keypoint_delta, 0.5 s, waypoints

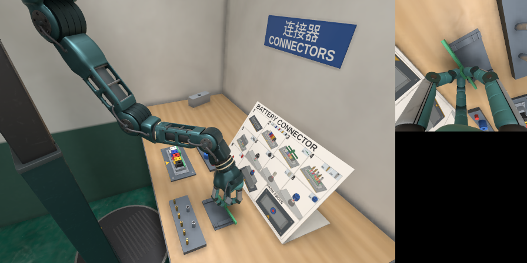R 86 589 434, 0 100 0, -80 0 60, 4, tips 0 -9 152, 12 7 153, -8 4 153. Base. Camera 1432, -1 56 83, 100 2 0

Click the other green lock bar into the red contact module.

R500473500496499503503499497t500504498i485491491m506496496 B500500500
